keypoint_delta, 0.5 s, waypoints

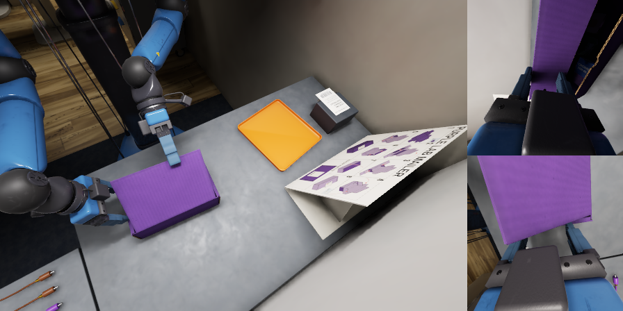R -258 590 152, 32 93 16, 45 0 -90, 80. L -116 515 254, 36 56 -74, -25 83 50, 51. Base. Camera 678, 7 88 46, 100 -8 0

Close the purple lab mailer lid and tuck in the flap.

R501508500494501505498502496 L492542513508486488502488499 B500500500
